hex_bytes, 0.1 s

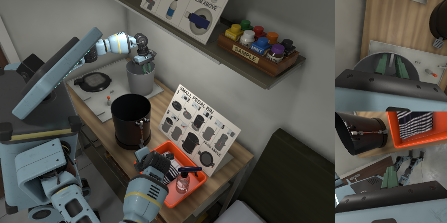R -74 883 569, -35 77 53, 47 63 -61, 0. L -82 954 1261, 18 96 -21, -77 1 -64, 24. Base. Camera 1137, 3 72 70, 100 -5 0

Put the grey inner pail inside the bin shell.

800800800800800800FFF7F17FD82A8018017F5C82800800800
